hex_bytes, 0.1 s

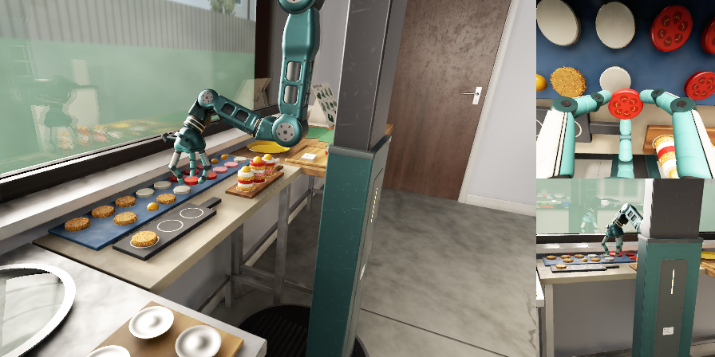R -225 370 977, 1 100 0, 79 -1 62, 48, tips 0 -33 152, 28 16 152, -27 16 152. Base. Camera 426, 2 35 94, 100 -4 0

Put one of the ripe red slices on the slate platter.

70B7378008137F17CEC70800800800800800800800800800800800800
